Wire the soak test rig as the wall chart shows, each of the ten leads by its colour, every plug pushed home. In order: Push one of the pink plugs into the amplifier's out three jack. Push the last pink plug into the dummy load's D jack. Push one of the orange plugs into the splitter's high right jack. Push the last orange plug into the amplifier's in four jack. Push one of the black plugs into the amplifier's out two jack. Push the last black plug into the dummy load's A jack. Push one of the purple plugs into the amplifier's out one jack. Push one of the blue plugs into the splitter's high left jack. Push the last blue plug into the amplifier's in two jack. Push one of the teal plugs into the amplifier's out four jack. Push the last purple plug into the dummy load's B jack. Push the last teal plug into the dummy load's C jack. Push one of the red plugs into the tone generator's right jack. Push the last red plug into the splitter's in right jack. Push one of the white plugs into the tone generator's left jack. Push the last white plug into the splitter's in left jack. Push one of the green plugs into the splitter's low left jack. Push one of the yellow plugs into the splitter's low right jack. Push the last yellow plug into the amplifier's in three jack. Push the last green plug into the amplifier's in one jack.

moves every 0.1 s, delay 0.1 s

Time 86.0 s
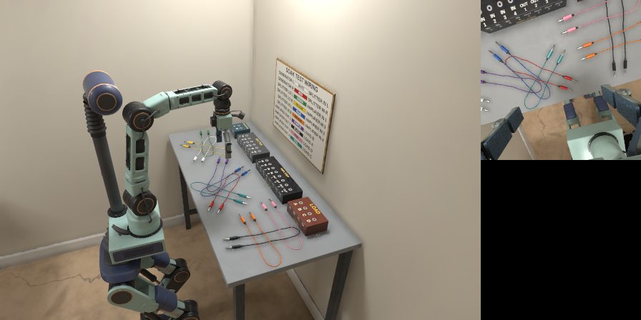C532 R482696581500600500530500405138e408632533

hold
R500498500
R500494500e500494500
R500488500e500487500
R500483500e500482500
R500478500e500480500
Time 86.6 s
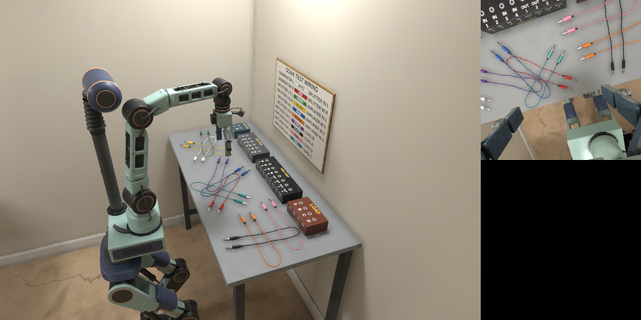C532 R482691581500600500530500405138e408627533

R500475500e500480500
R500477500e500480500
R500480500e500480500
R500481500e500480500
R500480500e500480500
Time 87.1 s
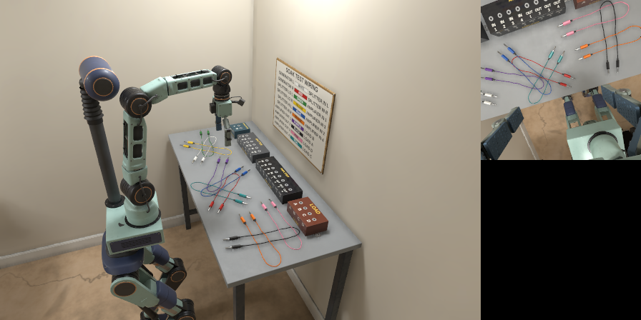C532 R482678581500600500530500405138e408616533

R500479500e500480500
R500479500e500480500
R500481500e500480500
R500482500e500480500
R500480500e500480500
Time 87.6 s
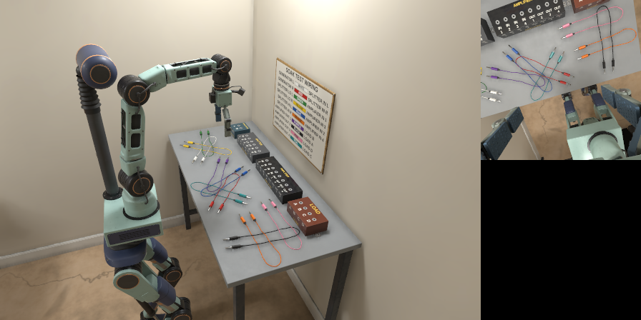C532 R482667581500600500530500405138e408605533

R500480500e500480500
R500480500e500480500
R500481500e500480500
R500482500e500480500
R500485500e500480500
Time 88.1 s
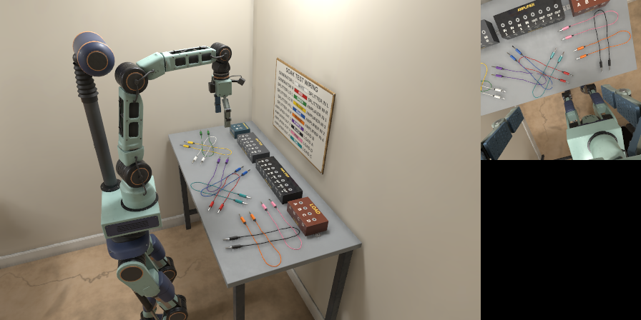C532 R482656580500600500530500405138e408594533

R500489500e499484500
Re500492500
hold
hold
hold
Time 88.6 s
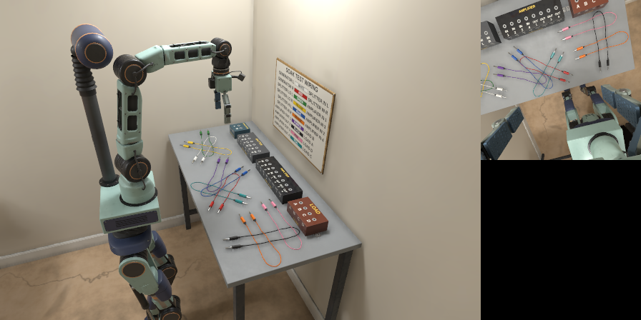C532 R482654580500600500530500405138e408589533

hold
B500501500
B501505500
B503511500
B505517500
B506522500
B507527500
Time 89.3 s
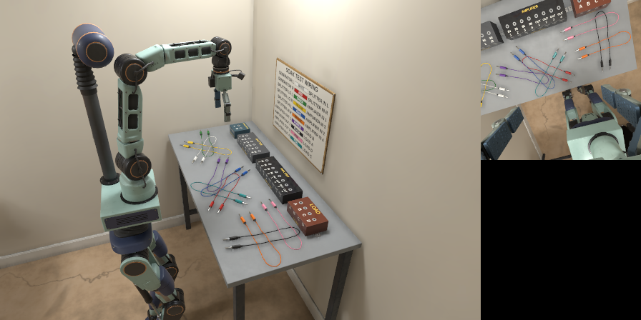C532 R482654586500600500530500405138e408590540

B508530500
B509533499
B509535499
B509535500
B509534500
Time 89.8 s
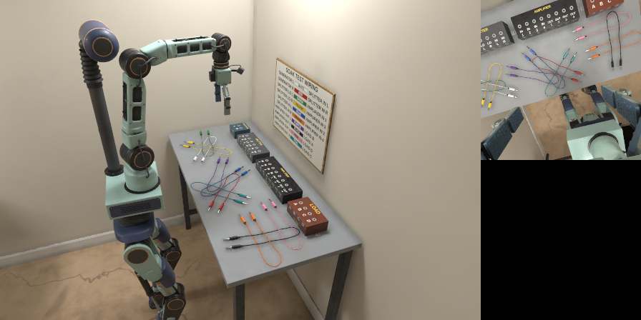C532 R481654602500600500530500405138e407590555

B509534500
B509533500
B508529500
B507525500
B506521500
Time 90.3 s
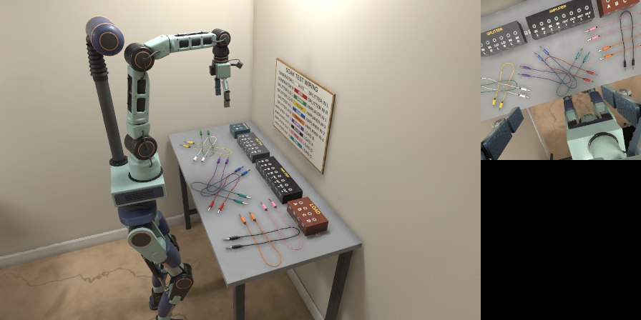C532 R480654623500600500530500405138e406590576

B504515499
B502509499
B501504500
hold
hold
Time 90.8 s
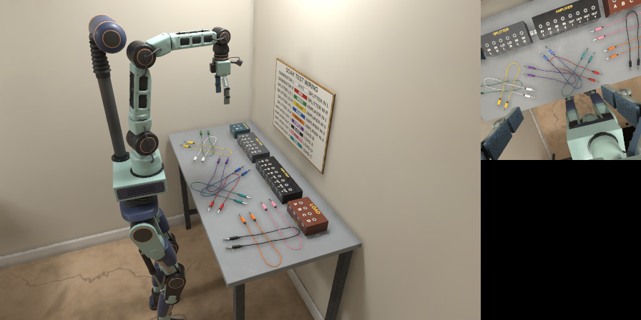C532 R480654628500600500530500405138e406590581

hold
hold
hold
R507510493500502501460
R516521485501506502460
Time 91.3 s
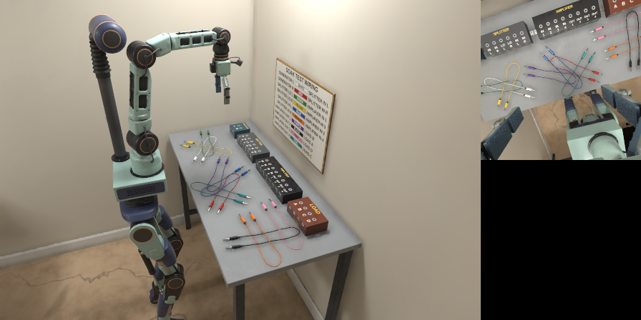C532 R481655627499600500529500404138e406590581

R523530478503511504460
R527535474504516506460
R529539473504519507460
R531541472504521508460
R530540471504521508460
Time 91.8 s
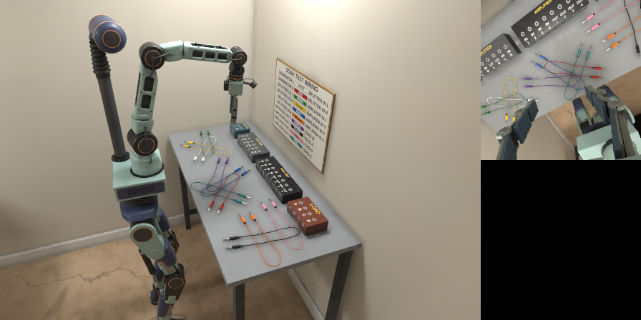C532 R495675613488599508498508400077e419593585

R530540471504520507460
R530540471504520507463
R531540471504520507500
R531540471504521507500
R531541470504521507500
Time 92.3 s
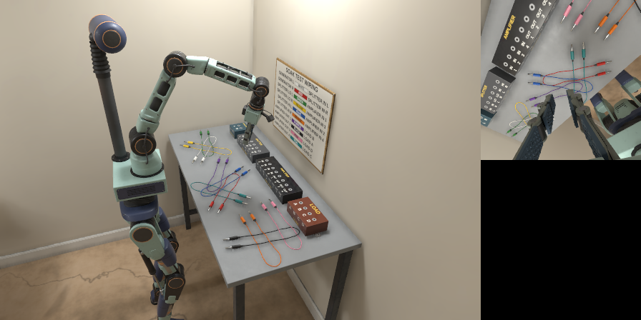C532 R512697597479595523458512410026e443603585

R530540471504520506500
R530540471504520506500
R530541470504521507500
R530540471504521507500
R530541471504521506500
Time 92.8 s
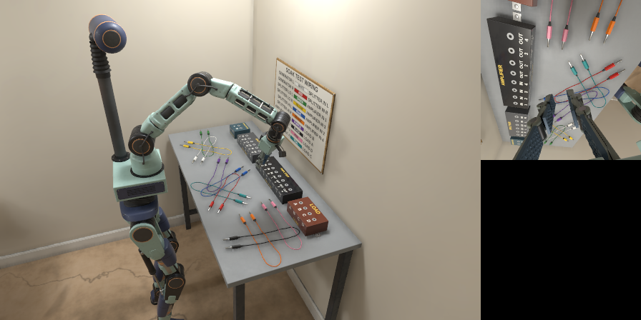C532 R528720581478589539426510434026e466622576

R530541471504521506500
R529543472504521507500
R527543475504520507500
R521543481504518505500
R515540486503515504500
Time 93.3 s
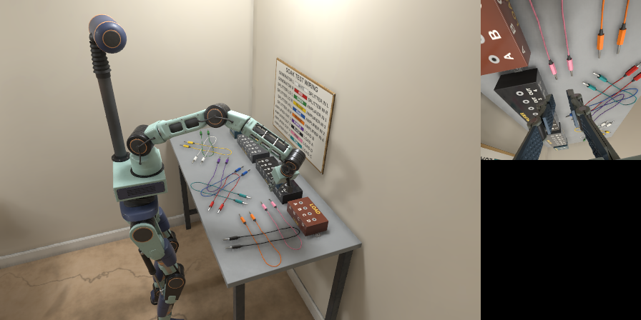C532 R542743566483583553406502466026e480650561

R509533493502510502500
R504526498
R502514500
hold
R500499501500501500500
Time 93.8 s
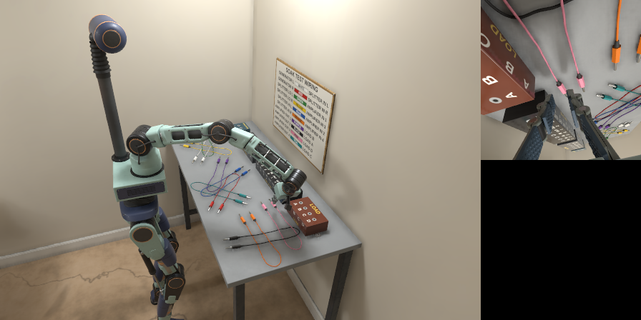C532 R544755564486582556403500475026e482659557

hold
hold
R496506511500500500503
R492514520
R492521521
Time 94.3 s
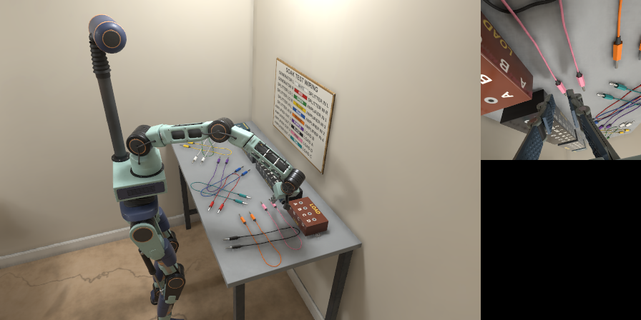C532 R543757567486581556403500476028e482658558

R494525515
R497523508
R499517504e503511505
R500509502
R500503500
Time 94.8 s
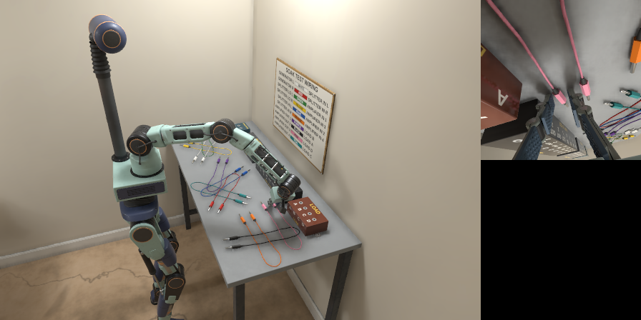C532 R541768573486582556403500476029e483661562

hold
R500501500499500500471
hold
R500501500500500500500
hold
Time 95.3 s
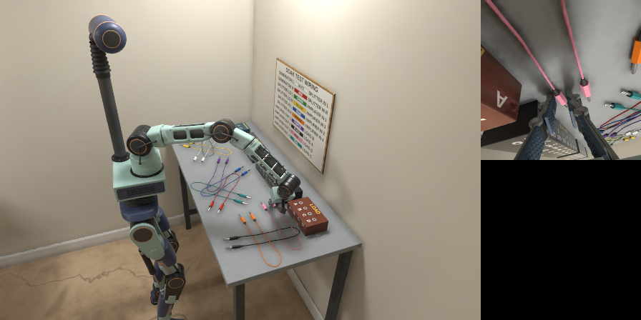C532 R541768573486582555403500476016e483662563

hold
hold
hold
hold
R500487500499499499500
R500474500497496499500
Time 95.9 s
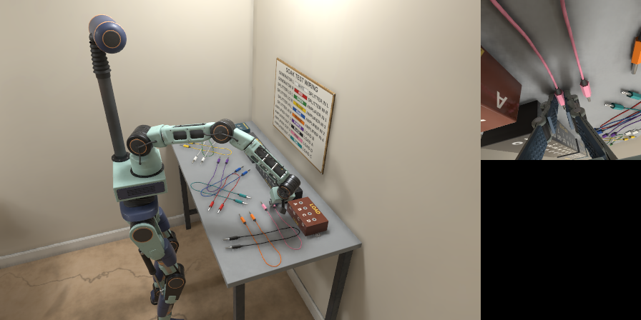C532 R541767573486582556403500476014e483660563

R499470501492491497500
R499474503487486496500
R499473504484482494500
R498471503482479492500
R498470504483478490500
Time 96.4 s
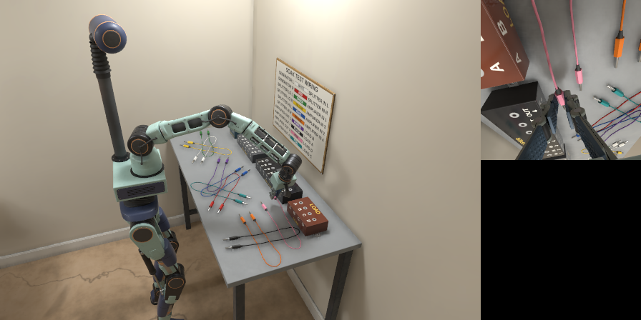C532 R541752574483593534412501453014e478643578

R498470504483478488500
R498470505484479487500
R497470507485479486500
R497471508487478485500
R497473510488478484500
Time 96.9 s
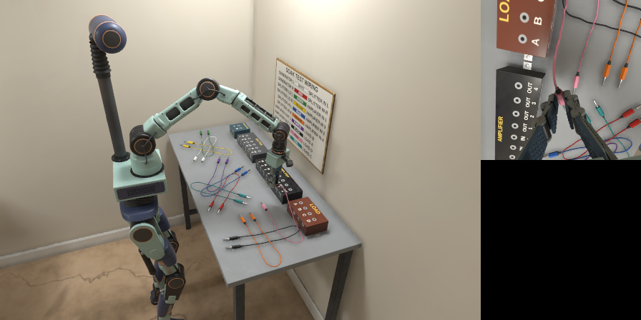C532 R540736577500600501438501422014e461621594

R498475515489478483500
R499479519491479482500
R501484521493479482500
R504489523495479481500
R509494524496479481500
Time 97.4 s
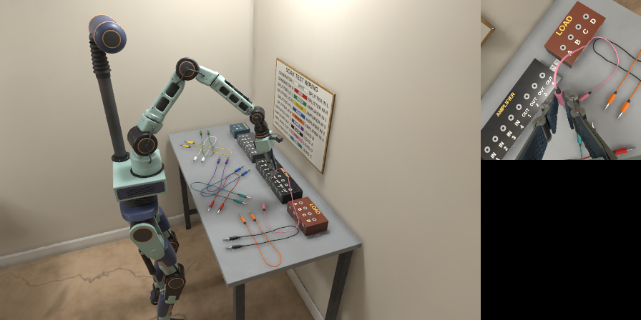C532 R539724586536593491475500403014e442606599

R513500521498480481500
R517505515500482482500
R519507511501482483500
R518510510502482484500e527509449
R518514509503482484500
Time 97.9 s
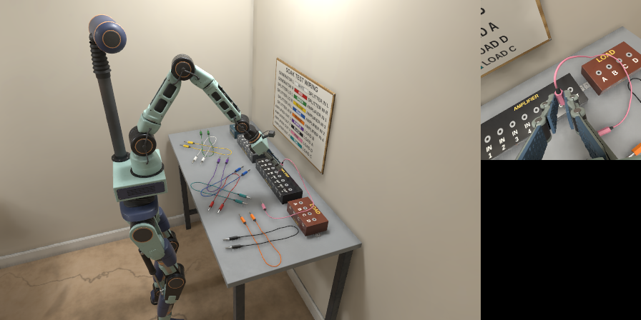C532 R547726595566575506511499401014e447606582

R515518508505484485500
R512521505505486488500
R507523503504491492500
R504525501
R501518499
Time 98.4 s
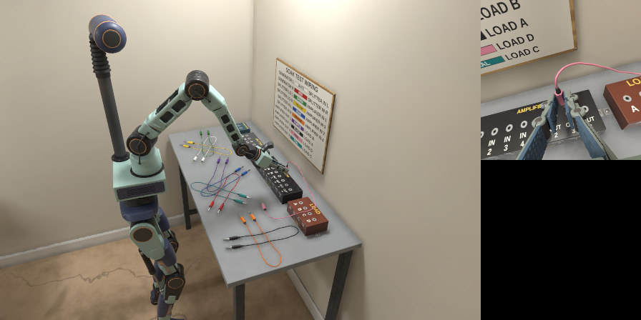C532 R553737599576559527534500406014e462619566

R500508499500500500500
hold
hold
hold
R502502498
R504504497
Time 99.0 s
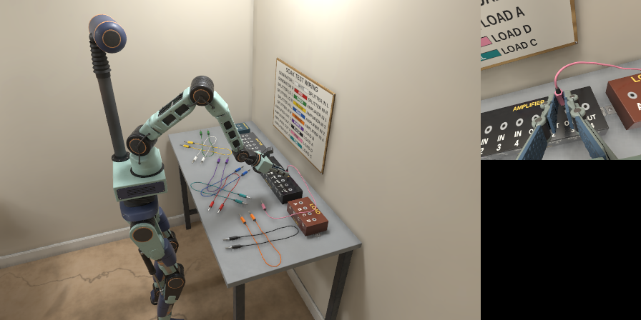C532 R554740599576558528534500406014e464620566

R503506498
R501507499
R500510500
R500513500
R500510500
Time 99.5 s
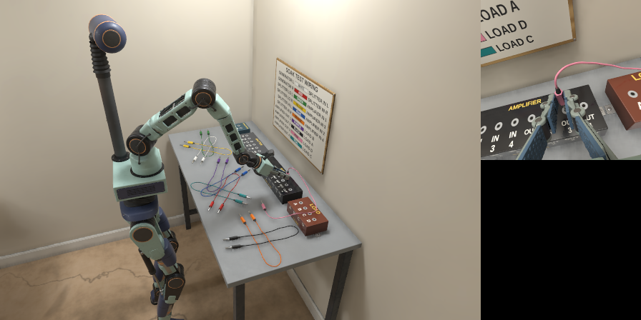C532 R555745598576558528534500406014e467624566

hold
hold
hold
R499508500
R499516500
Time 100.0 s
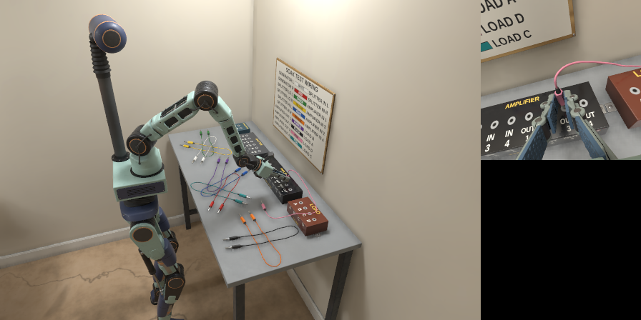C532 R555747598577558527534499406014e468626566

R499520500
R500522500
R499524500
R500523500
R499515500
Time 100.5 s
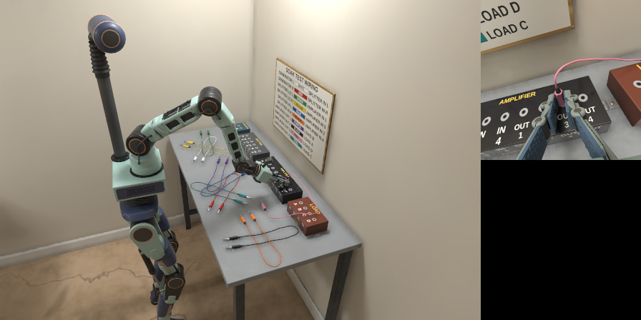C532 R554752598578555528534499406014e472631566

hold
hold
R500508500
R500502501499500504516
R500501501
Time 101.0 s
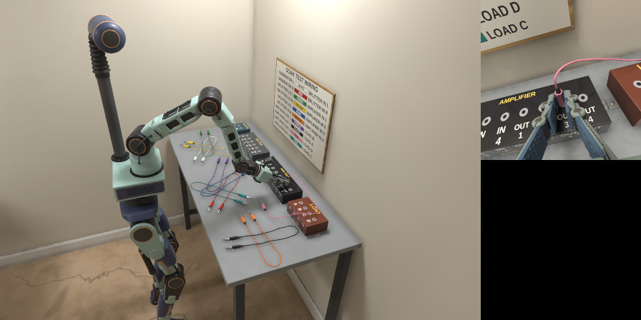C532 R554753598577557528534500406017e471630566

hold
hold
R498498499
R489489495
R480479492501501502500
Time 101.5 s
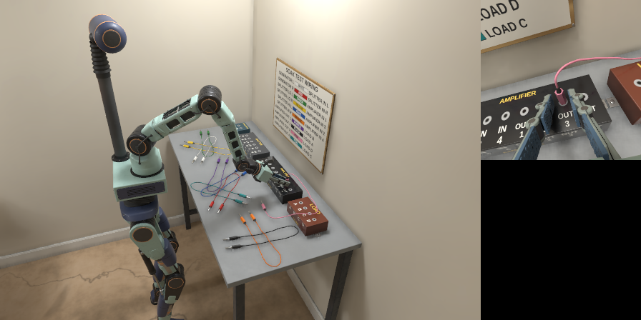C532 R553751597576558528534500406030e469628566

R479478492503505506500
R483482493505509512503
R483484492508513519500
R482483488510517523500
R481482483511520526500
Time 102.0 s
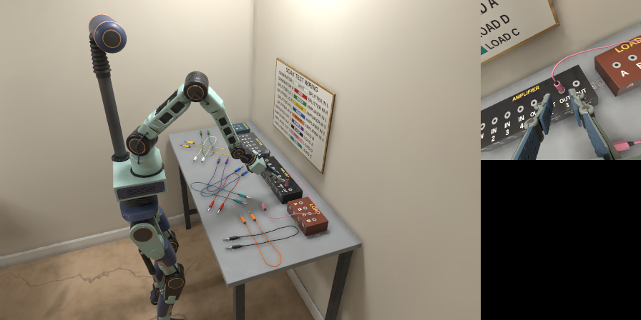C532 R542740592564574521513518402033e455612563

R482485480511521528500
R485491475512521528500
R488497472513521528500
R492502469513521528500
R496507469512521528500
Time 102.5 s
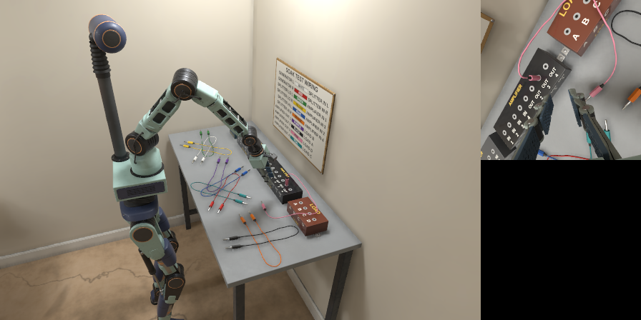C532 R534736579528593523460532414033e451611552

R498512470512521528500
R499514471512521528500
R500518471512521528500
R500521474512521527500
R500523481511519524500
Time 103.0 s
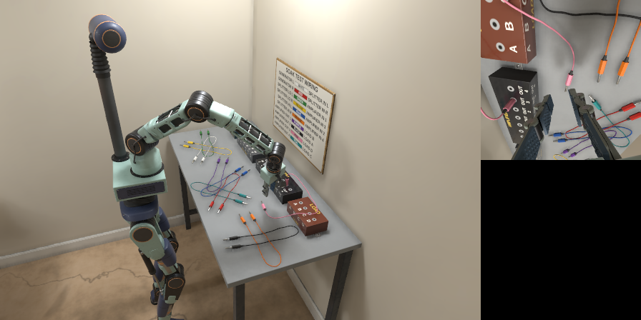C532 R533744563491591541418516445033e466633542

R500522488509515520500
R500522494506511514500
R500522497503507509500
R500513500
hold
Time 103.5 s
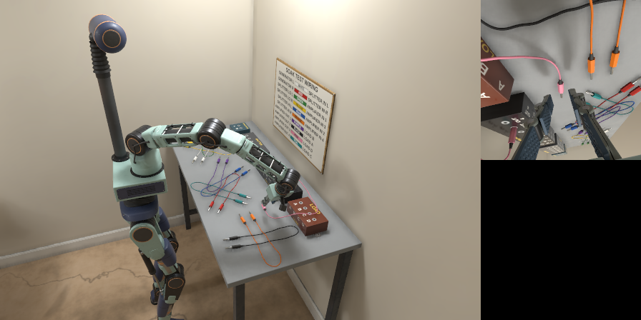C532 R533754560478582553407500462033e474653538

R500500500
R500500500500500500500
hold
hold
R495508510500505500500
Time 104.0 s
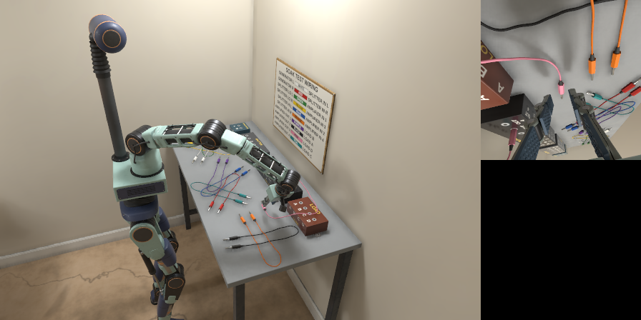C532 R533754560478582553407500462033e474653538

R490516519500510500500
R489522520500511500500
R492525515500510499500
R495524509500506499500
R498519504500502500500
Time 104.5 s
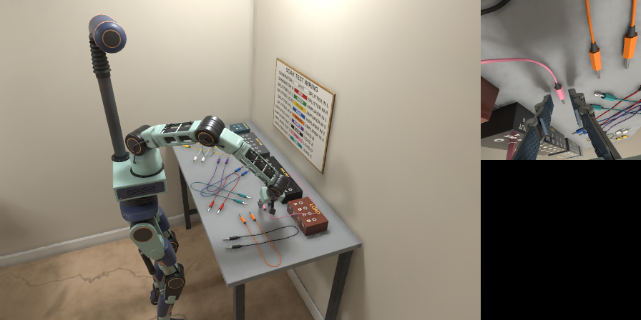C532 R529765568487582556402500478033e472649537

R500511501
hold
R500504500500500500490
R500504500500500500490
R500504500500500500490
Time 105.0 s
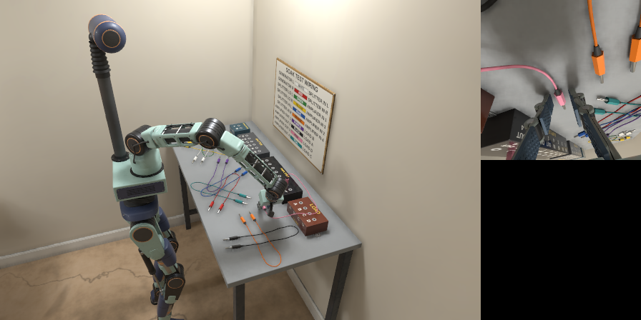C532 R529768568487581557402500479032e473651537

R501504500499500499472
R500504500
hold
R501504500500500500500
hold
